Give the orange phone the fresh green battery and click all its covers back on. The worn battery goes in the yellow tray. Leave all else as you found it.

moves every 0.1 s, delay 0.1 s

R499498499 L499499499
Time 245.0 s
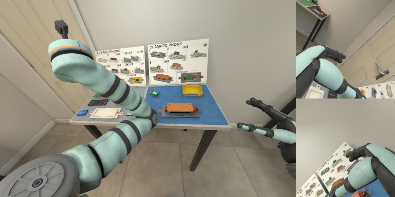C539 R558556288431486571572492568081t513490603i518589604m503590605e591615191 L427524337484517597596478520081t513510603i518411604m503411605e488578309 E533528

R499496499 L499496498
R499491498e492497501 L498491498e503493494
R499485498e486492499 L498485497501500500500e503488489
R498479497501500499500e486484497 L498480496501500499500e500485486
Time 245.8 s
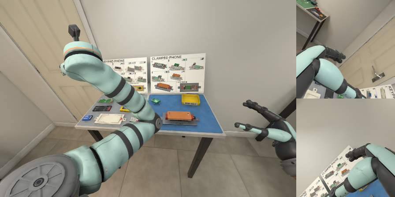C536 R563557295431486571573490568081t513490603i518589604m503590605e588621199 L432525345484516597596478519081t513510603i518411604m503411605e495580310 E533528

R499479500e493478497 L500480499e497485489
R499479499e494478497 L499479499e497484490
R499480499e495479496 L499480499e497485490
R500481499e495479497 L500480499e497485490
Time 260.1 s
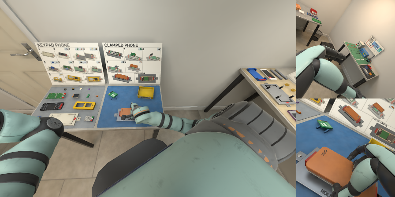C555 R475641317462593499497500600035t513508596i515572596m505538553e565619284 L350522238406517530526479594081t513510603i518411604m503411605e422577268 E469553

R500486504500501500500
R498486516500504500500e488500508
R496488531500506500500e484498515
R495492542500508500500e482496519
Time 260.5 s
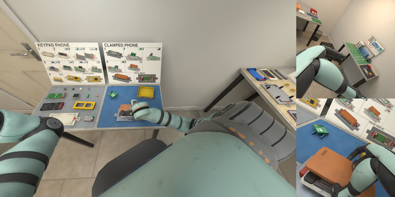C555 R474635328462593501503500600035t513508596i515572596m505538553e560619287 L350522238406517530526479594081t513510603i518411604m503411605e422577268 E469553

R494498546501510500500e482493520
R496512538501508500500t503524496i501475492e489493517
R498524527501506500500e496495512
R500526513e500497506
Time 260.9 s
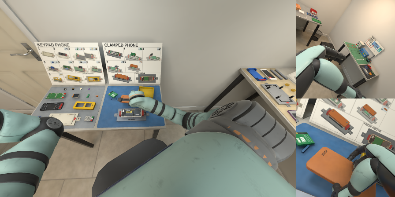C555 R472641342463593505514500599035t513507596i512572596m505538553e555616294 L351522237406517530526479594081t513510603i518411604m503411605e422577267 E469553

R500521503
R501515499
R501510499500500500500t502519497i503481495
Rt501507500i501493500
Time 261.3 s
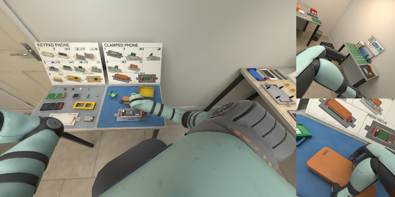C555 R472649343463593505514500599035t514507596i512572595m505538553e556616294 L351522237406517530526479594081t513510603i518411604m503411605e422577268 E469553

Rt500500501i500500501
Rt499499502i500501502
Rt499498503i500501503
Rt499499503i500501504
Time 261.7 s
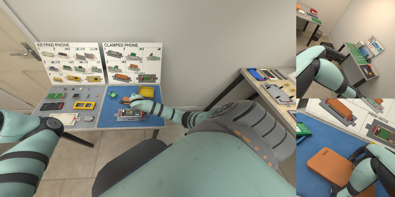C555 R472649343463593505514500599039t514504598i512575598m505538553e556616294 L350522237406517530526479594081t513510603i518411604m503411605e422577268 E469553

Ri500501503
Rt499498502
R500500499
hold
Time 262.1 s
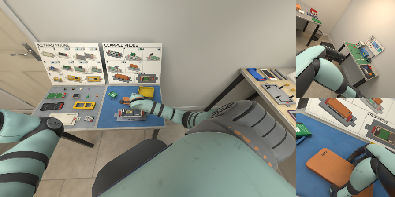C555 R472649343463593505514500599039t514505600i512576600m505538553e556616294 L350522238406517530526479594081t513510603i518411604m503411605e422577268 E469553

R500500499t499497501
hold
Rt498496500
R500499498
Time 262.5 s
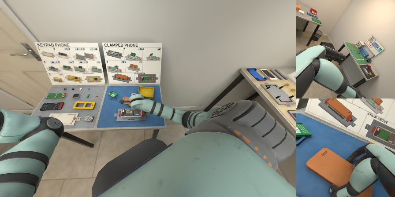C555 R472649343463593505514500599039t514505601i512576601m505538553e556616294 L350522238406517530526479594081t513510603i518411604m503411605e422577268 E469553

Rt498496499
R500498499
hold
Rt501500500
Rt501501500i500501500m500499504
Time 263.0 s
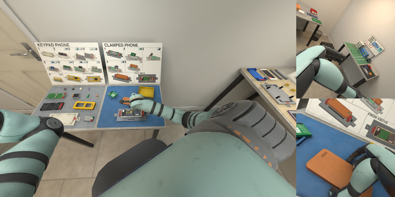C555 R472648343463593505514500599043t512501600i512575601m505538553e556616294 L350522237406517530526479594081t513510603i518411604m503411605e422577268 E469553

R500498499i501501500m500499506
R500491499m500499506
R501483498i501501500m500500505
R504475493500499500500m500500504
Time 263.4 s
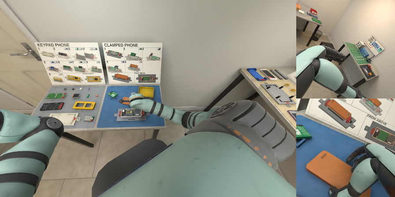C555 R472644342463593505514500599042t513502600i513577601m505536560e555616293 L350522237406517530526479594081t513510603i518411604m503411605e422577267 E469553

R508472485500497500500t499501497i500498496e506501497
R515481473500495500500t500506492i500492491e518502491
R521493462500493500500t500508494i500494496e528503483
R523498459500492500500t500501500i500501501m500500499e532502481
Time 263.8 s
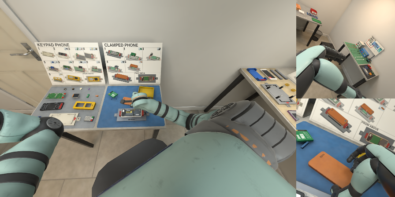C555 R478637332462593503507500600033t513507594i513570594m505536562e563618289 L351522237406517530526479594081t513510603i518411604m503411605e422577267 E469553

R522499461500492500500t500500498i500501499m500501500e531500482
R517501469500493500500t500498500i500500498e524498486
R511503479499495499500t500500498m500500501e517497491
R506502489t500500501e508498496
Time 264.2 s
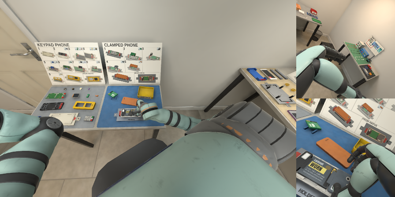C555 R485638319462593499497500600034t513507594i513571594m505537562e573617283 L350522238406517530526479594081t513510603i518411604m503411605e421577268 E469553

Rt499500500m500500499
R500499499500500500500t500500501m500500499
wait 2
Rt500500498i500498498m500500501
Rt500503496i500496498
Rt500504496i500496498
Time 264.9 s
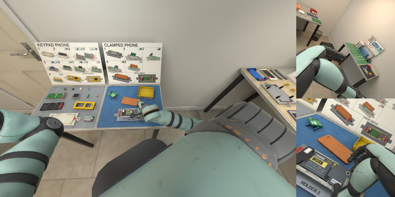C555 R486638318463593499497500600033t513508593i513569592m505537562e574617282 L350522238406517530526479594081t513510603i518411604m503411605e422577268 E469553

Rt500505497
Rt500501499i500500499m500500499
Rt500501500i500499500m500499500
Rm500499500
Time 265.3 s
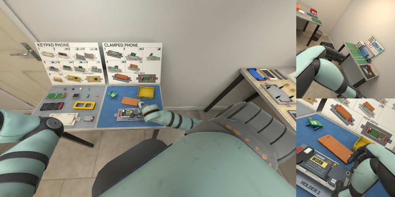C555 R486638318463593499497500600027t513512591i513566591m505536562e574617282 L350522238406517530526479594081t513510603i518411604m503411605e422577268 E469553

Rt500501500m500500501
Rt500497500i500503500
Rt500496501i500505501
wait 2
Rm500500499
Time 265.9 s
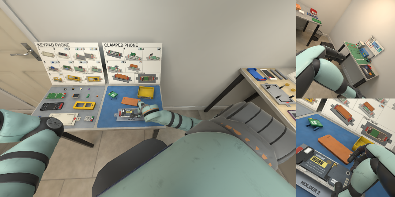C555 R486638318463593499497500600033t513508592i513571592m505537562e574617282 L350522238406517530526479594081t513510603i518411604m503411605e422577268 E469553

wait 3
R500504499
R500509499
R501509499
R501507499
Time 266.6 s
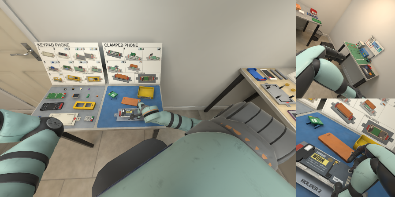C555 R486641318463593499497500600033t513508592i513571592m505537562e575617282 L350522238406517530526479594081t513510603i518411604m503411605e422577268 E469553

hold
R500500499
hold
Rt500505499i500495499
hold
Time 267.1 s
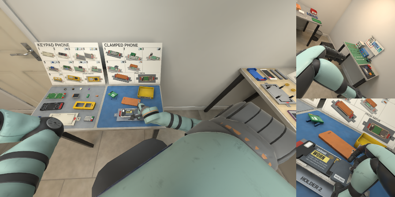C555 R486643318463593499497500600033t513508592i513571592m505537562e575617282 L350522238406517530526479594081t513510603i518411604m503411605e422577268 E469553

Ri500495499
Rt501505500i500499500
Rt501506499i501495499
Rt501511498i502489497m500500497
Rt501515496i502484495
hold
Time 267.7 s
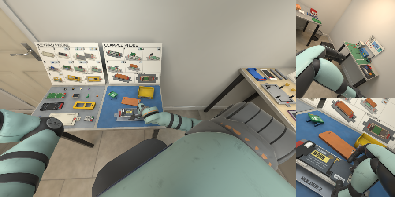C555 R486643318463593499497500600028t513512591i513568592m505537560e575617282 L350522238406517530526479594081t513510603i518411604m503411605e422577268 E469553

Rt501515496m500500497
hold
Rm500500497
hold
Rm500500498
hold
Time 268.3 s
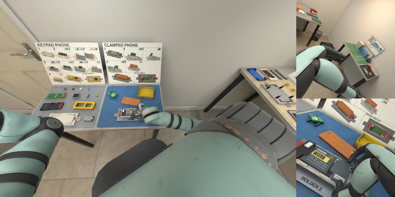C555 R486642318463593498497500600027t513512591i513568592m505537555e575617282 L350522238406517530526479594081t513510603i518411604m503411605e422577268 E469553

Rm500500498
Rt501517494i503482493
Rt501518494i503481493m500501498
R500498499
hold
R500497500
hold
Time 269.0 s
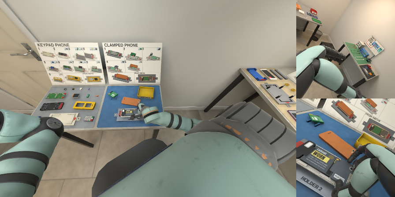C555 R486642318463593499497500600028t513513592i513569592m505538553e575617282 L350522238406517530526479594081t513510603i518411604m503411605e422577268 E469553

R500498499
R500497499
R500496499
R500496499
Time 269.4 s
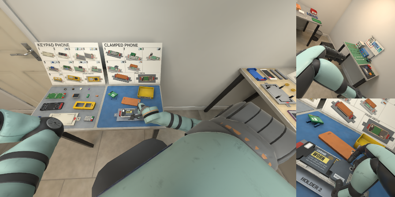C555 R486641318463593499497500600028t514513592i513569592m505538553e575617282 L350522238406517530526479594081t513510603i518411604m503411605e422577268 E469553

R502494500
R504489501
R512489505e511494506
R525493512
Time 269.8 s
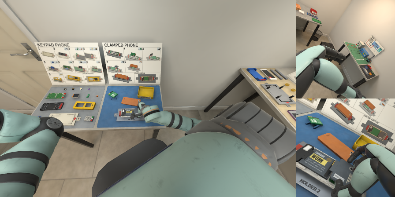C555 R487638318463593499497500600028t514513592i513569592m505538553e577616283 L350522238406517530526479594081t513510603i518411604m503411605e422577268 E469553

R536496519
R543498522e544471508
R541505521e541469506
R532516516
